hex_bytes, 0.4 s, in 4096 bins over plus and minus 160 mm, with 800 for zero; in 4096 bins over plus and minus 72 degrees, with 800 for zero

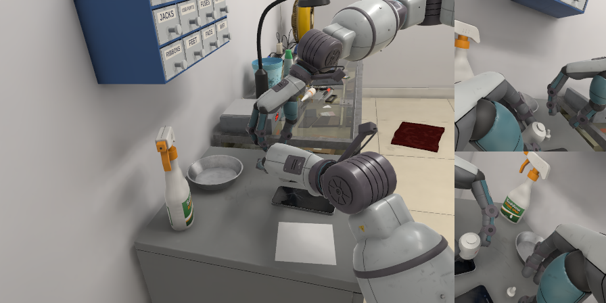R 76 405 790, -11 99 -3, -96 -11 -27, 29, tips 22 34 153, 34 83 155, 9 83 154. L 95 409 665, 9 62 78, 92 24 -30, 24, tips 21 -36 153, 30 -81 155, 6 -81 154. Camera 468, -5 47 88, 99 11 0

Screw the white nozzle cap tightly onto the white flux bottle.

88689F94F896805800C3780080080080080080080080080081083F81D87D8BF69CEC2800800800800800800800800800
